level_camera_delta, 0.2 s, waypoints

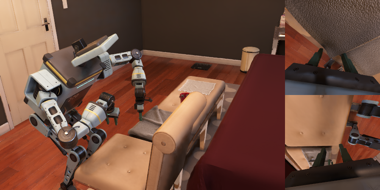R -222 864 1470, 3 94 33, -98 -3 20, 43. L -53 1046 1850, 0 100 -1, 3 -1 -100, 61. Camera 1546, -2 42 91, 100 4 0

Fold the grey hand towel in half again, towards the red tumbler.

R500499500500500500500 L500502500499499500496
